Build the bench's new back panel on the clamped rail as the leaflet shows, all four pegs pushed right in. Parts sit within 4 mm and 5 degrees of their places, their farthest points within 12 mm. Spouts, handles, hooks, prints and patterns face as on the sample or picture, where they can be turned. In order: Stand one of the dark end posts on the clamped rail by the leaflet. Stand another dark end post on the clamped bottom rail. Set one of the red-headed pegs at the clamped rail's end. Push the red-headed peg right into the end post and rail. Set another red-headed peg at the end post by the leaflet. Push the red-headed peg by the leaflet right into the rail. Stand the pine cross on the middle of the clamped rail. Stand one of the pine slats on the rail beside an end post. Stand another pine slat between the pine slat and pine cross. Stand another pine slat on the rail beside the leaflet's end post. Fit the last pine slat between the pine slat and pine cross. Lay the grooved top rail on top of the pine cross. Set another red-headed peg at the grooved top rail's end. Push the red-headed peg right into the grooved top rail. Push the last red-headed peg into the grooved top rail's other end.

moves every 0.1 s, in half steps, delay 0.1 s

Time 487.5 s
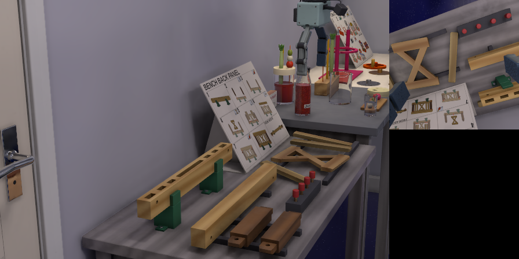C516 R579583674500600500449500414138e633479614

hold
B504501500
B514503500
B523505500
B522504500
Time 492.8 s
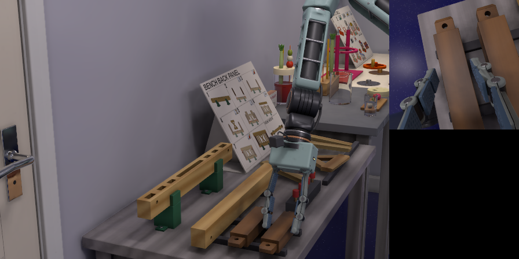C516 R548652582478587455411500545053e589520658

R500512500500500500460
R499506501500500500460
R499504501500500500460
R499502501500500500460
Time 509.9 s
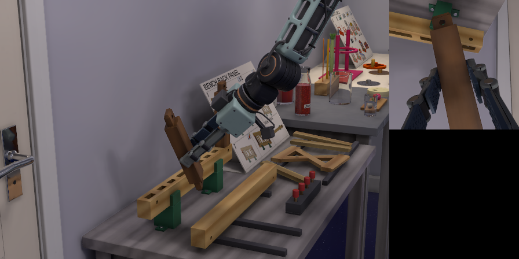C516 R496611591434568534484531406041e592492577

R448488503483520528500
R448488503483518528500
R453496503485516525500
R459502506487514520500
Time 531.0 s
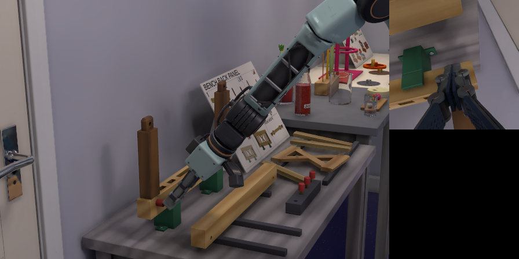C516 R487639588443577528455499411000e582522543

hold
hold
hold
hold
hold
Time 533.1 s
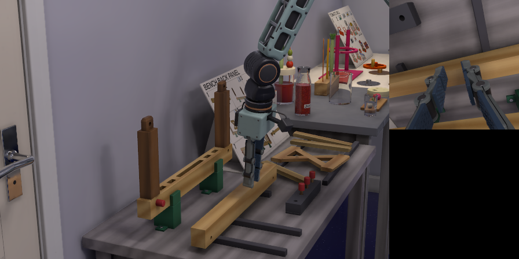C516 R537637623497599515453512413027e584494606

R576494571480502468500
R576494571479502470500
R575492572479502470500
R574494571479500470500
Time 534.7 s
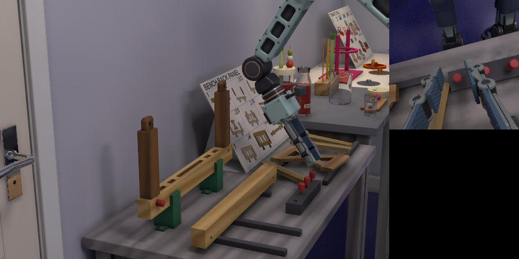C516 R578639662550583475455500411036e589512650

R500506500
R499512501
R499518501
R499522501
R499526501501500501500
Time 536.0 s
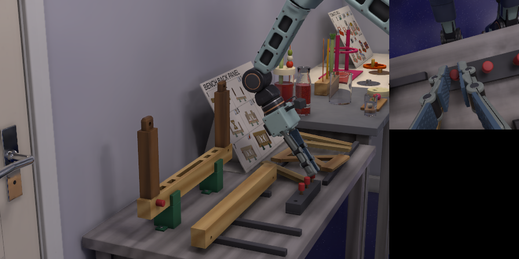C516 R578647662550583476455501411015e585518652

R500486500
R500474500
R497462500501500501500
R493456502503502506500
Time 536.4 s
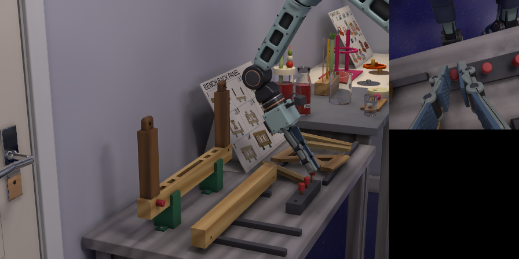C516 R578644662550583476455501411014e587515651

R489458503505502510500
R480466506508502515500
R472474510512502522500
R468480511515502528500
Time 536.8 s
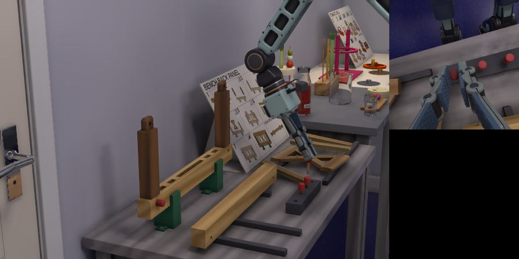C516 R576635663543588479454501411014e592507647

R465486511515502531500
R464490513515502531500
R464492516517502532500
R467496515517502532500
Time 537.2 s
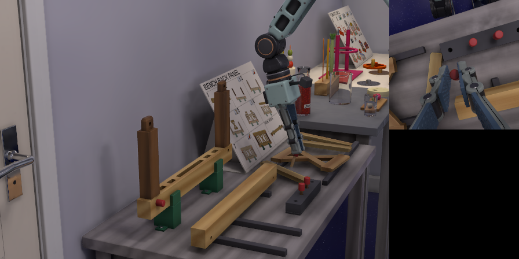C516 R568632665523597489453501412014e599498642

R469498513515500533500
R469500513517500535500
R471502511518500533500
R471504511517498532500
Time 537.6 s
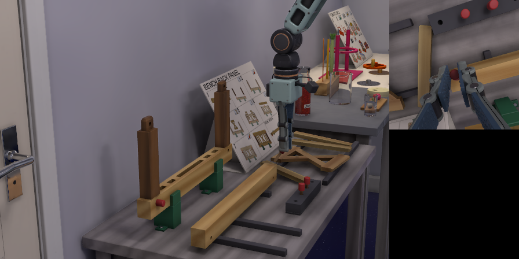C516 R561632669498600502452501412014e606492638

R472506512515498533500
R475508512515500533500
R476510511518500533500
R478512509517498532500
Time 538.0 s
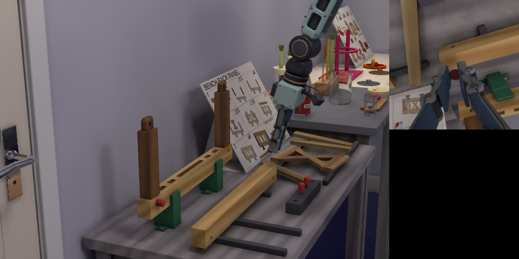C516 R555633671474595514453500412014e610490638

R479514511515498533500
R479514511515498533500
R478516509518498533500e478538545
R478516509518498533500e471548549
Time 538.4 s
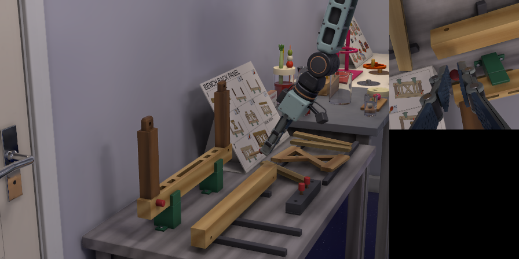C516 R551636673452584525454500411014e610494644

R478514509517498532500e474556558
R476512511514498529500
R475510512512500525500
R474508514511500521500
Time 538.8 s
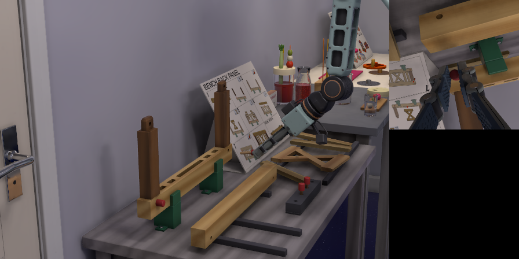C516 R545640676432565534455500411014e603509659

R476506511508500515500
R483504506505500510500
R490502505
R494500503
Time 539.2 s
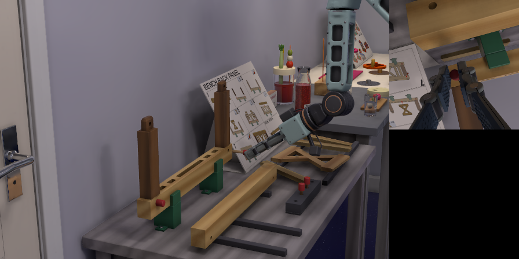C516 R541641678426556537455500411014e601515662

hold
hold
hold
R496500502501498501500
R492502503
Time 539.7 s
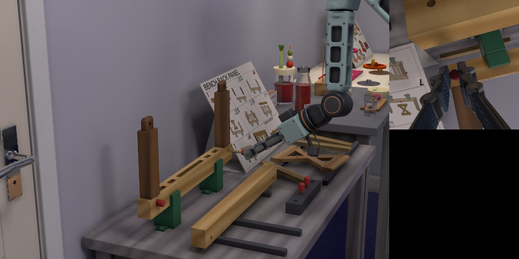C516 R540641678426556537455500411014e601515663

R489502506
R486502506
R483500506
R478498509
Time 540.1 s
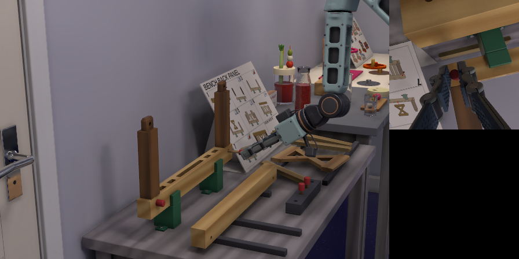C516 R538641679426556537456501410014e600516663

R472498512500500503500
R464498516
R460496520
R461496519
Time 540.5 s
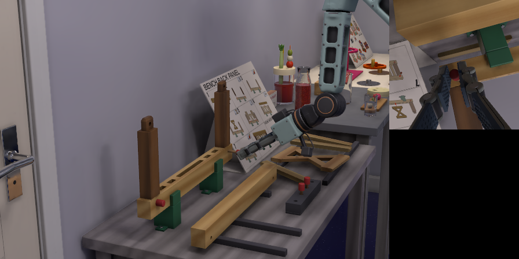C516 R535641680426556537455500411015e599516662

R467496515
R471496514
hold
hold
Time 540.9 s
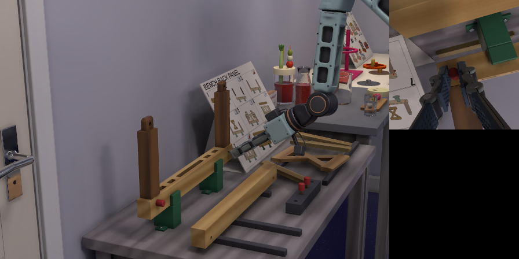C516 R531641683426556537455500410014e598516662

hold
R492498503
R497500500501500501514
R499500501
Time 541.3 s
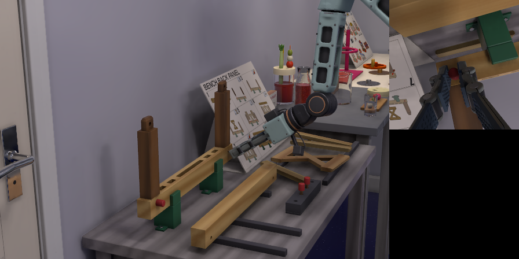C516 R531641683426556537455500410015e598516662

hold
R503500500
R504500498
R515502492
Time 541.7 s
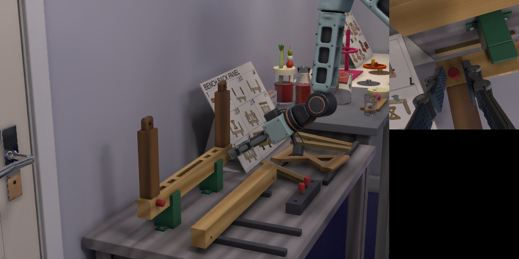C516 R531641683426556537455500410029e598516662

R529504486
R535504483
R531504485
R519502491
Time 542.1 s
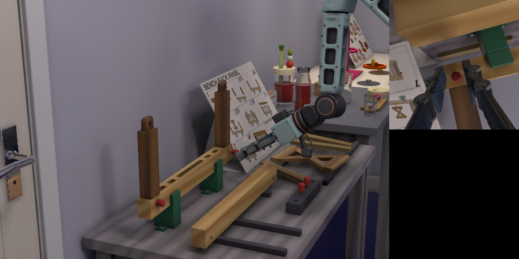C516 R537642680426556537455500410029e599517663

hold
hold
R500500500500500500471
hold
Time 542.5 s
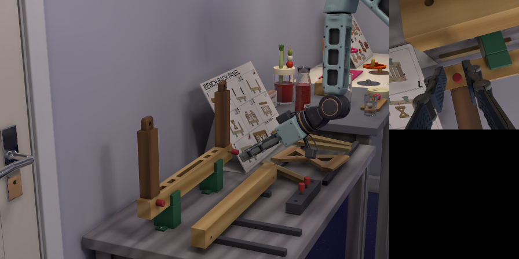C516 R539642679426556537455500410029e600517663

R500500500
hold
hold
hold
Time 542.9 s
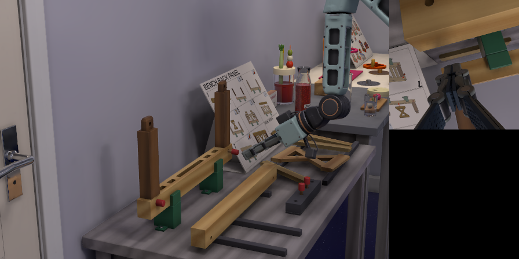C516 R539642679426555537455500410000e600517663

hold
R496500502
R493500502
R487500505
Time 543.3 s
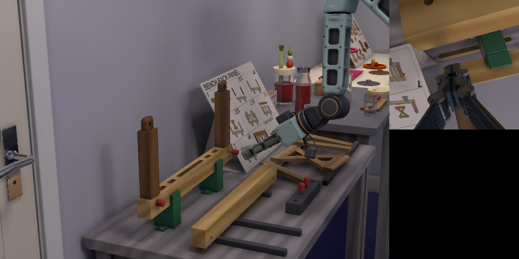C516 R538642679426555537455500410000e600517663

R485498508
R482498508
R481498509501498501500
R475496512
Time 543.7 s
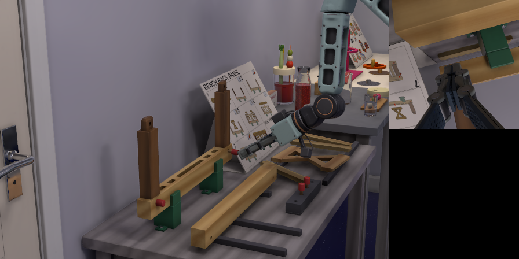C516 R536642680426556537455500410000e599517662

R465496517
R461496519
R462496517503500503500
R465496517
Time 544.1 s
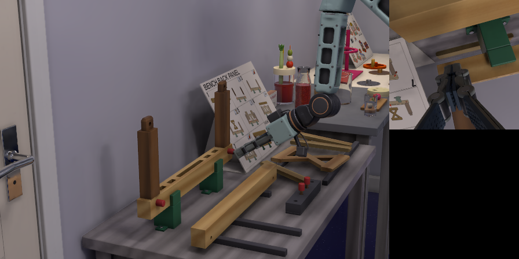C516 R533642682426556537456500410000e598517662

R461496519
hold
R461496519
R461496519503498506500
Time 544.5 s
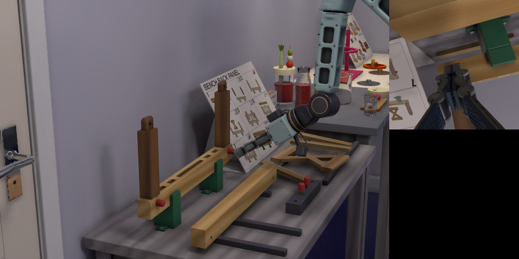C516 R533642682426556537456500410000e598517662

hold
hold
R472496512
R485498508503500503500
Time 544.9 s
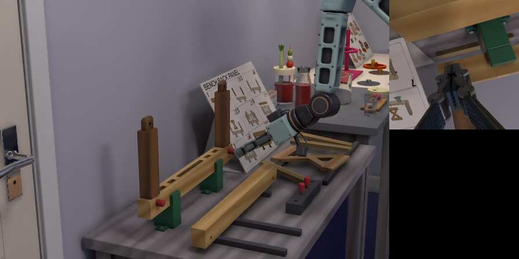C516 R533642682426556536456500410000e598517662

R496498502501500501500
R506500497500498500500
R508500497
hold
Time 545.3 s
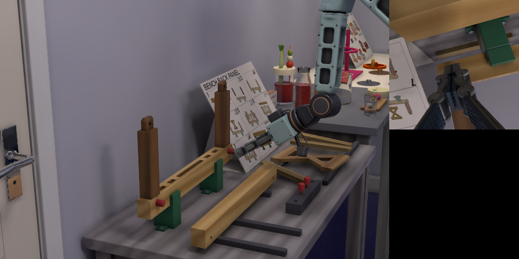C516 R534642681425556536457500410000e599517662

hold
hold
hold
R507502495
R515502492
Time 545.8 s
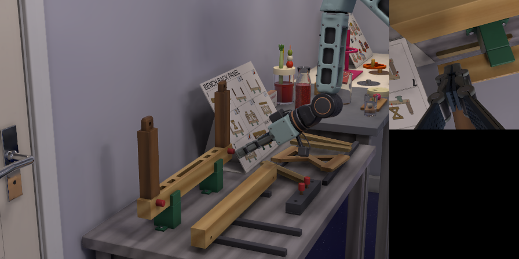C516 R534642681425556536457500410000e599517662

R530500495498502496500
R540498498497502492500
R550498505494504486500
R553498516491504481500
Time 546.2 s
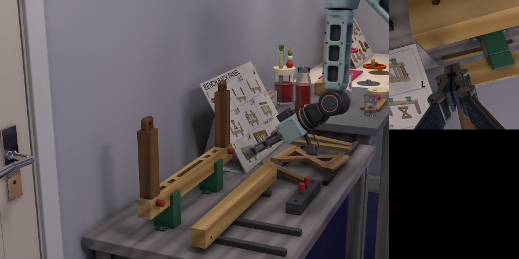C516 R541642680428559536455500410000e601514662

R552498529486504474500
R553498540485506469510
R554498545485506467509
R557500547483506465532
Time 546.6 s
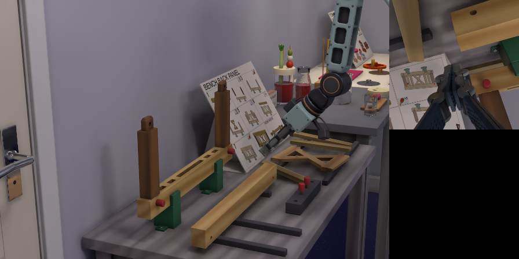C516 R553641687443576532452501412001e608504656

R558500549482506467500
R561500551482508467540
R566502553482506467540
R567504554480506468538
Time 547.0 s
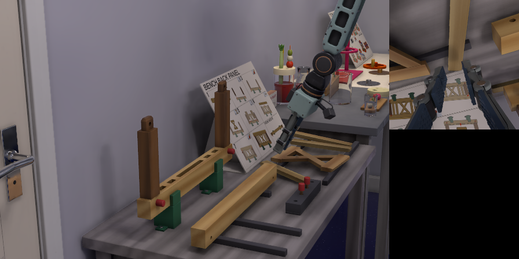C516 R568641699468592521448502415042e623500658

R569504555479506470500
R566506553480506471500
R560514547482504472500
R551522542484504477500
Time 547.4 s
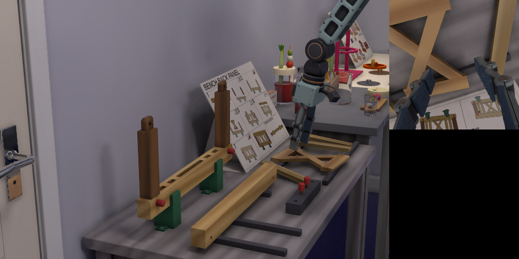C516 R580642710487599510445501417066e631505664

R541526535488504483500
R531526526492502488500
R519520515495502490500
R507512507
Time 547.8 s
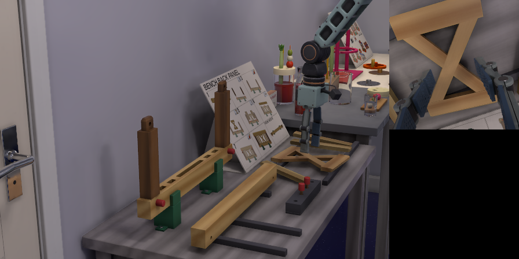C516 R588647716499600501443500418066e631514671

R502506504
hold
hold
hold
R500506500
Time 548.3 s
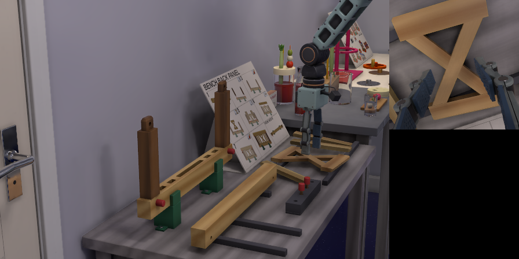C516 R589649717500600500443500418066e630516673

R500512500
R499518501
R499524501499498499500
R500526500
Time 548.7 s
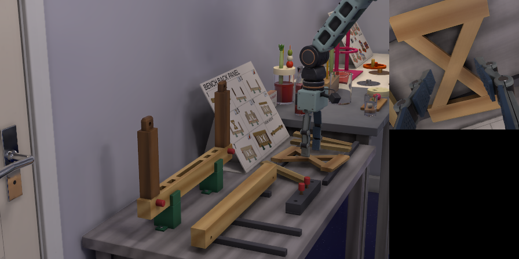C516 R589651717500600500443500418066e629517673

R500526500
R501520501
R500512500
hold
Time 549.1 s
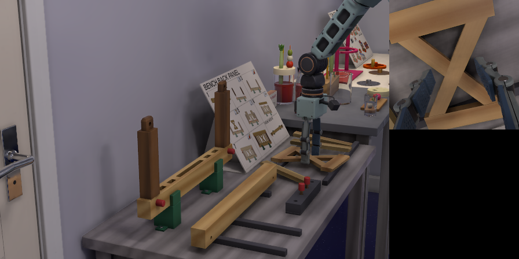C516 R589656717501600500443500418066e628521675

hold
R500500500501500501460
R500502500501500501460
R500502500500500500460
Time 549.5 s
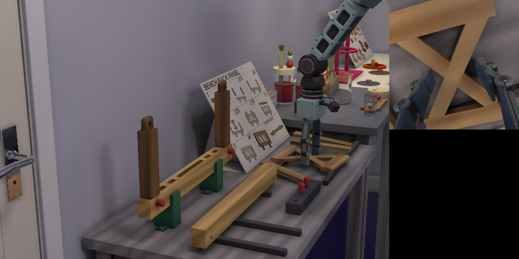C516 R589657717500600500443500418066e628521676

R500502500499500499460
R500500500500500500460
R500500500500500500490
R500500500500500500490
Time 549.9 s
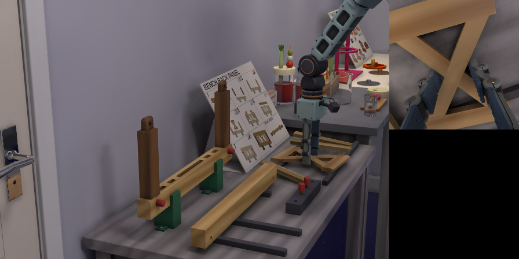C516 R589657717501600500443500418045e628521676

R500500500500500500490
hold
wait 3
R500494500
R499484499
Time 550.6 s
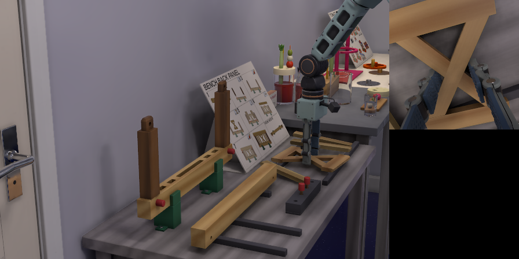C516 R589657717501600500443500418045e628521676

R494472497502500504500
R490464493503500508500
R485458486506500514500
R477456481509498522500
